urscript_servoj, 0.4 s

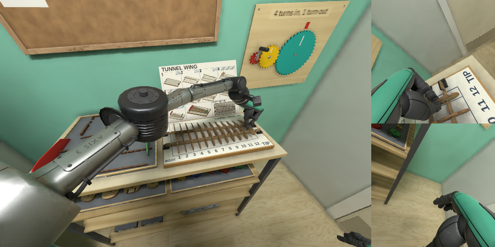R joints 85 111 -126 122 -163 17 -118, 301 -432 711, 0 0 -100, 100 0 0, 96, tips 15 -12 123, 21 106 124, 4 106 125, -13 107 122, -28 104 102. L joints 99 -4 -99 37 115 -51 -24, 641 -125 914, -5 -3 -100, -52 86 0, 0, tips 15 -38 125, 17 -52 126, 7 -44 65, -10 -42 57, -22 -41 52. Torso joints 220. Base. Head 15 30. Camera 155 24 1281, 74 23 -63, 26 -96 -4
servoj([1.4804, 1.9372, -2.1957, 2.1355, -2.8514, 0.2946, -2.0629]) # right
rq_move(0) # right
set_thumb([0.015, -0.012, 0.123]) # right
set_index([0.021, 0.106, 0.124]) # right
set_middle([0.004, 0.106, 0.125]) # right
set_ring([-0.013, 0.107, 0.122]) # right
set_little([-0.028, 0.104, 0.102]) # right
servoj([1.7309, -0.0766, -1.7287, 0.6376, 2.0133, -0.8963, -0.4213]) # left
rq_move(255) # left
set_thumb([0.015, -0.038, 0.125]) # left
set_index([0.017, -0.052, 0.126]) # left
set_middle([0.007, -0.044, 0.065]) # left
set_ring([-0.010, -0.042, 0.057]) # left
set_little([-0.022, -0.041, 0.052]) # left
set_torso([0.220])
set_base([0.000, 0.000, 0.0000])
set_head([0.2697, 0.5312])

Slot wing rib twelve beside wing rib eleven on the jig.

servoj([1.4762, 1.9399, -2.1898, 2.1379, -2.8474, 0.2940, -2.0661]) # right
servoj([1.7302, -0.0264, -1.7278, 0.7714, 1.8769, -0.8304, -0.3223]) # left
set_thumb([0.017, -0.050, 0.121]) # left
set_index([0.017, -0.046, 0.123]) # left
set_little([-0.021, -0.040, 0.053]) # left
